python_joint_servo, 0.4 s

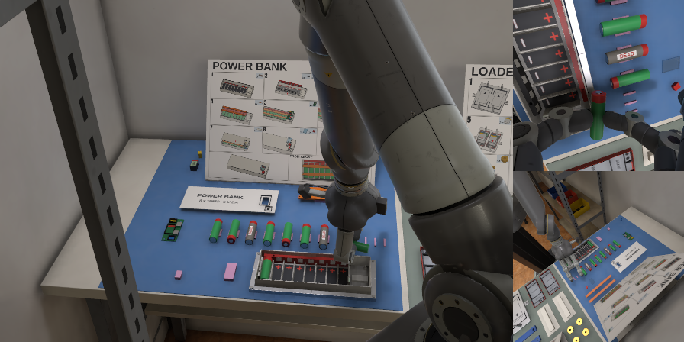R joints -3 37 -29 128 41 15 -6, 464 -211 54, 10 -18 -98, 48 -85 20, 11, tips 0 -19 158, 30 109 169, 0 15 160, -30 108 170. Torso joints 819. Base. Camera -150 449 860, 67 -47 -57, -60 -79 -5
arm.servo_j([-0.051, 0.650, -0.504, 2.232, 0.723, 0.267, -0.110])
arm.gripper.move(0.011)
arm.move_thumb(0.000, -0.019, 0.158)
arm.move_index(0.030, 0.109, 0.169)
arm.move_middle(0.000, 0.015, 0.160)
arm.move_ring(-0.030, 0.108, 0.170)
torso.move(0.819)
base.move(0.000, 0.000, 0.000)

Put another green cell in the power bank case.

arm.servo_j([-0.407, 0.813, -0.823, 2.197, 0.773, 0.521, 0.442])
arm.gripper.move(0.000)
arm.move_thumb(0.000, -0.016, 0.156)
arm.move_index(0.030, 0.108, 0.169)
arm.move_middle(0.000, 0.011, 0.158)
arm.move_ring(-0.030, 0.109, 0.169)
